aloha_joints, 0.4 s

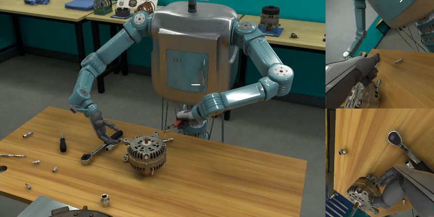R joints 49 41 -48 77 -76 62 -71, 558 -148 132, 18 98 0, 1 0 -100, 39, tips 16 20 124, 21 75 125, 4 74 125. L joints 77 42 -85 94 115 -56 -74, 454 93 128, 6 -18 -98, 32 93 -15, 0, tips 54 -100 78, 23 -43 56, 5 -40 54. Torso joints 287. Base. Camera 1671 512 958, -81 -33 -48, -38 93 -1
[1.351, 0.730, -1.484, 1.634, 2.008, -0.978, -1.295, 0.00, 0.054, -0.100, 0.078, 0.023, -0.043, 0.056, 0.005, -0.040, 0.054, 0.860, 0.723, -0.831, 1.347, -1.323, 1.076, -1.236, 0.41, 0.016, 0.020, 0.124, 0.021, 0.075, 0.125, 0.004, 0.074, 0.125, 0.287, 0.000, 0.000, 0.000]

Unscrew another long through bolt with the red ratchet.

[1.347, 0.730, -1.482, 1.628, 2.010, -0.981, -1.307, 0.00, 0.054, -0.100, 0.078, 0.023, -0.048, 0.055, 0.005, -0.046, 0.052, 0.863, 0.719, -0.832, 1.343, -1.324, 1.076, -1.237, 0.42, 0.016, 0.020, 0.124, 0.021, 0.074, 0.125, 0.004, 0.074, 0.125, 0.287, 0.000, 0.000, 0.000]
